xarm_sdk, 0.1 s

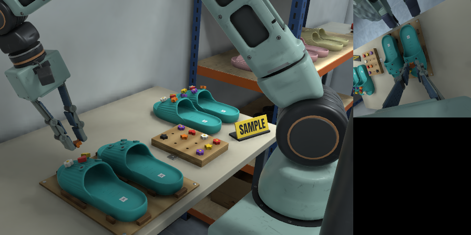R 470 141 141, -21 -30 -93, 0 95 -30, 20. Base. Camera -152 570 535, 57 -71 -42, -77 -64 5
arm.set_servo_cartesian([470.1, 140.9, 141.2, -161.9, -11.4, 176.3])
arm.set_gripper_position(124)
base.move(0.0, 0.0, 0.0)

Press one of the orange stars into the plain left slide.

arm.set_servo_cartesian([471.1, 157.0, 127.2, -161.3, -11.9, 176.7])
arm.set_gripper_position(2)
base.move(0.1, 0.1, 0.0)
